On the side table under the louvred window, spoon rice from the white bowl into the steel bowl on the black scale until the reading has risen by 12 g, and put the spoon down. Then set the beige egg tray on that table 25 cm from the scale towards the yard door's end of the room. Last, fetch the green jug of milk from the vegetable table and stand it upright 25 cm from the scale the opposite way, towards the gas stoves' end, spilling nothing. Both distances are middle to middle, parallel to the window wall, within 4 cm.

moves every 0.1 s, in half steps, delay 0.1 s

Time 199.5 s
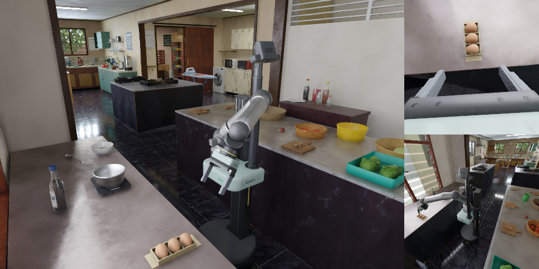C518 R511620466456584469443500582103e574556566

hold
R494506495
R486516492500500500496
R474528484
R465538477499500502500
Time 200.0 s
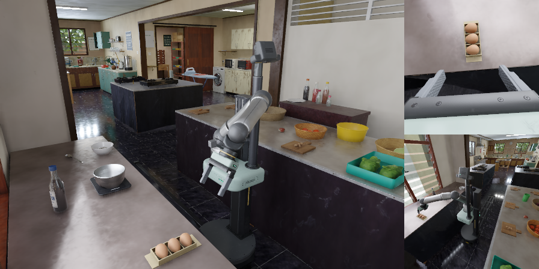C518 R509622465456584469443500582100e573557564

R454552468
R446560464499500502500
R441564462497500503500
R441566462
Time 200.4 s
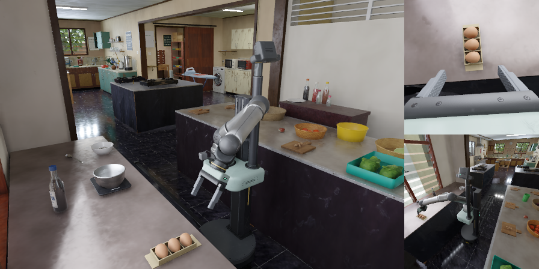C518 R500633459455583469443500582099e568563555

R442564464
R446564464499500502500
R454560468
R459560472499498502500
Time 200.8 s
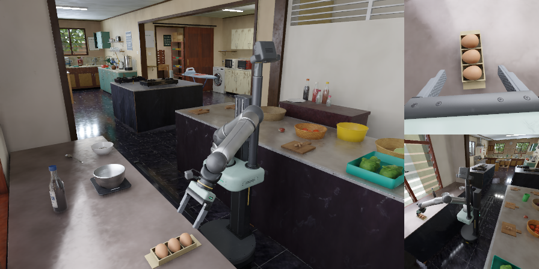C518 R487647451453582468443500582099e559572543

R465554477e477542468
R472550480
R480544484
R484540487
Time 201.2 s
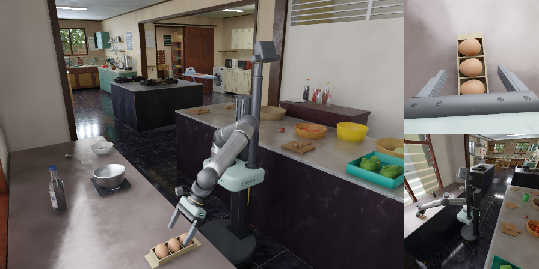C518 R479659445453582467442500582099e553582536

R489534491
R494528495
R494520498
R497516497
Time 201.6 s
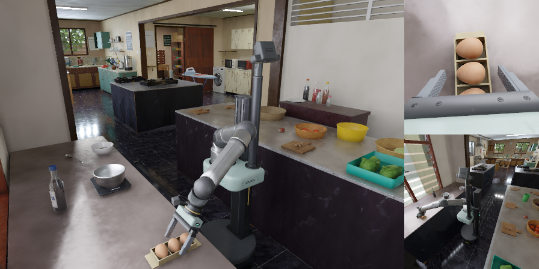C518 R476667443453582467442500582099e550587533

R498512499
R500508500
hold
hold
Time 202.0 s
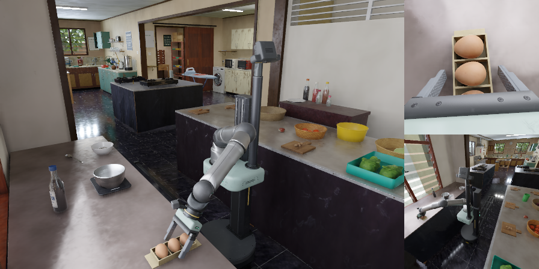C518 R476670443453582467442500582099e550588532

hold
R500500500500500500497
hold
R500500500500500500497
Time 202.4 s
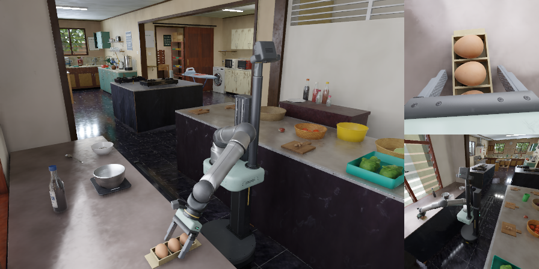C518 R476670443453582467442500582096e550588532

hold
R500498500500500500497
hold
R500500500500500500497
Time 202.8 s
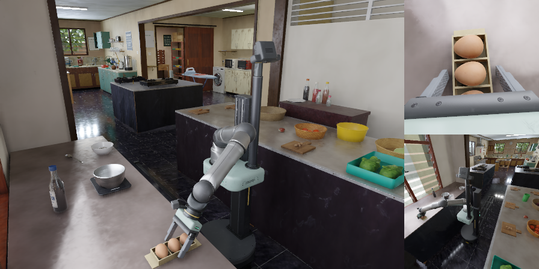C518 R476670443453582467442500582091e550588532

hold
R500500500500500500497
hold
R500500500500500500497
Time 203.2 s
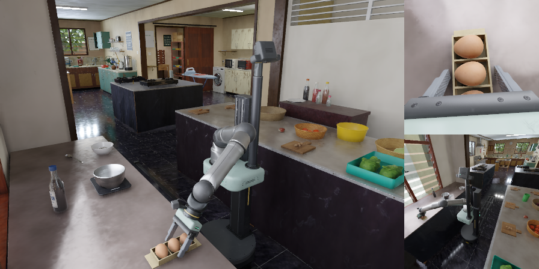C518 R476670443453582467442500582085e550588532

hold
R500500500500500500497
hold
R500500500500500500497
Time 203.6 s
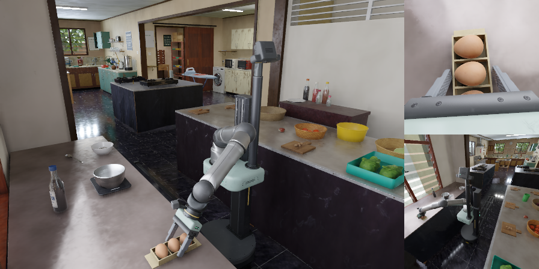C518 R476670443453582467442500582079e550588532

hold
R500500500500500500497
hold
R500500500500500500497
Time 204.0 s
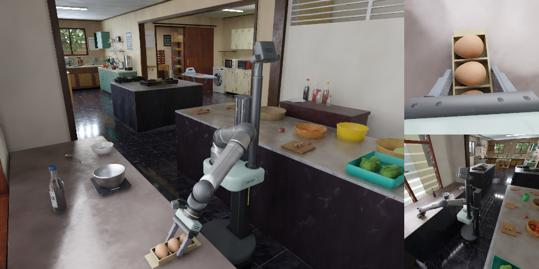C518 R476670443453582467442500582073e550588532

hold
R500500500500500500497
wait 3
R500496500
R500490500
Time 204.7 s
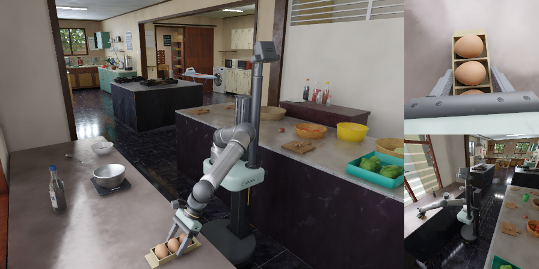C518 R476670443453582467442500582069e550588532

R500478500
R500466500
R500458500
R501454498
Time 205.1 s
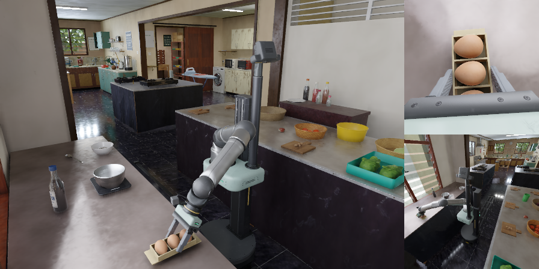C518 R475665443453582467442500582069e550586533

R501462498
R500476500
R500488500
hold
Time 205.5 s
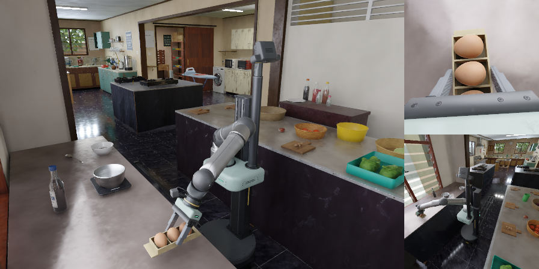C518 R475658443453582467442500582069e549582535

hold
hold
R494500508
R485500516
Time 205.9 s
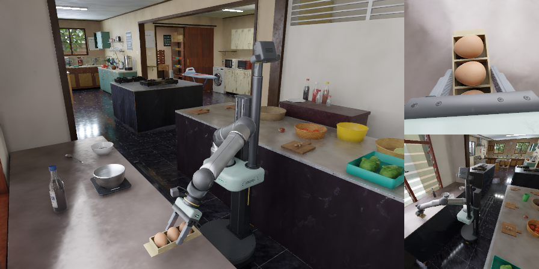C518 R476658443453582467442500582069e550582535

R473498527
R463498540
R452498554
R440500565
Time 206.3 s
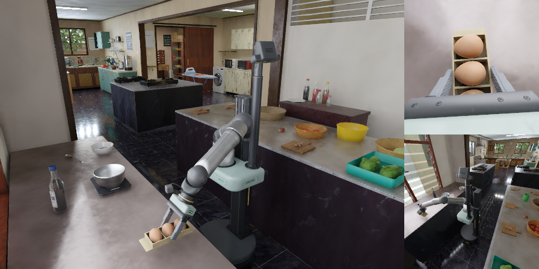C518 R469658450453582467442500582069e547578537

R433500570500502500500
R432500571e462462521
R434500572
R432498571
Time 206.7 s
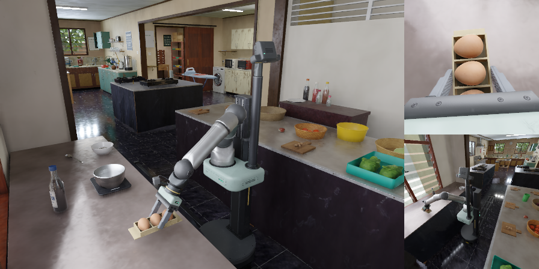C518 R454658466453582467443500582069e540569541

R432498571
R432500571
R432498571
R432498571
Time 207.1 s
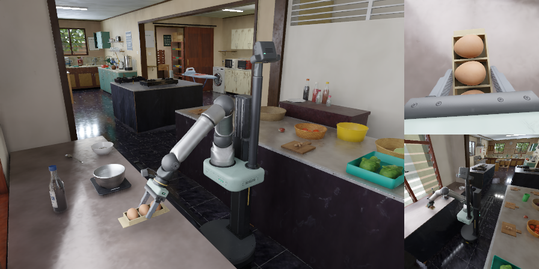C518 R440658482453582467443500582069e527560548

R434498572
R435500571
R435504568
R438510563
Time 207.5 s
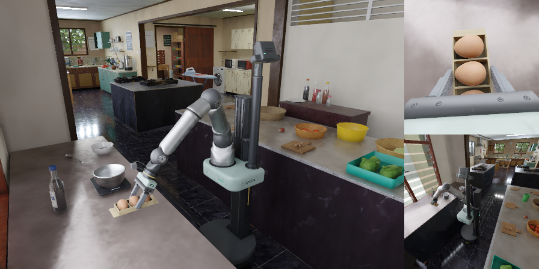C518 R425658497453582467443500582069e512554557

R445518558
R454524550
R464528538
R476530527
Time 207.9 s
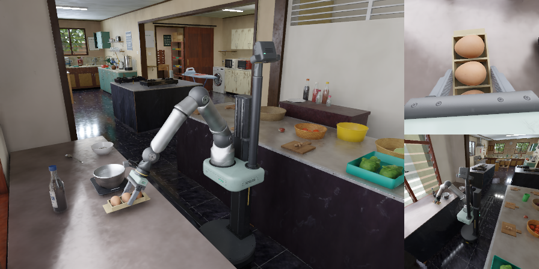C518 R414662510453582467443500582069e497552566

R487530516
R492526509
R497518503
R500512500
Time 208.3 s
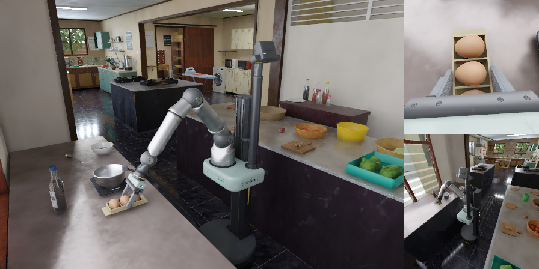C518 R411669513453582467443500582069e490554568

R500508500
R499504502
hold
hold
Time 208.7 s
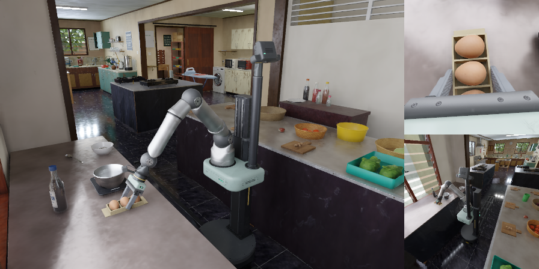C518 R411670513453582467443500582069e488555568

R501504498500500500490
R501504498500500500535
hold
hold
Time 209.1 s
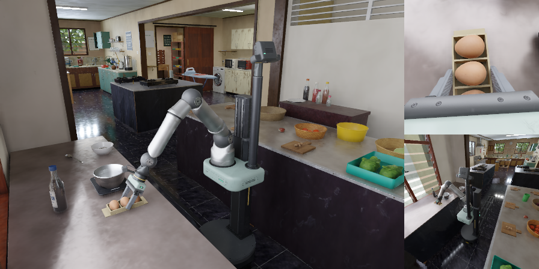C518 R411670513453582467443500582083e488555568

hold
R500496500
R502492501
R503484503
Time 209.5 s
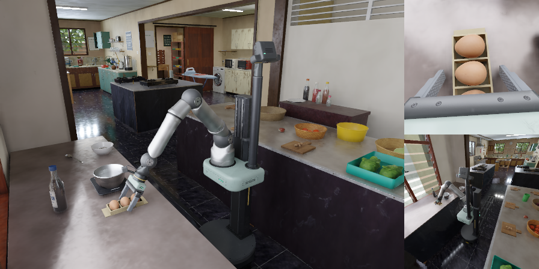C518 R411670513453582467443500582104e488555568

R505472504
R507458508500500500506
R513446516
R517438527
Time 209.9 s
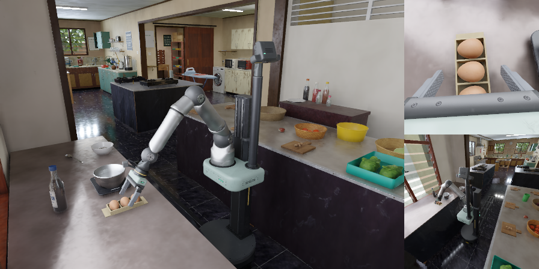C518 R412663514453582467443500582110e492552570

R521430538
R524424547
R526420554
R526418560e564456554
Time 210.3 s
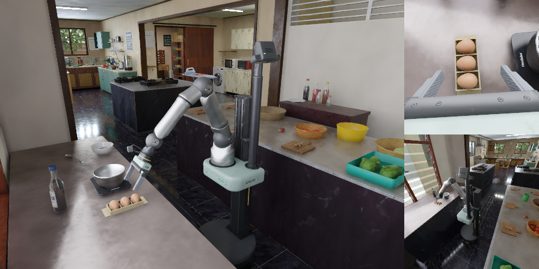C518 R417646523453582467443500582110e502542579

R526418560e563460559
R528420558
R526420560
R527420555
